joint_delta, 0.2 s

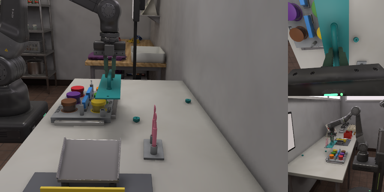R joints 3 22 91 0 67 -94, 481 -85 1040, 0 0 -100, 100 3 0, 13. Torso joints 453. Base. Camera 558 -970 1268, 6 94 -33, 100 -5 4

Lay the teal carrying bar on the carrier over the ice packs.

R446454573500474559495 B500500500
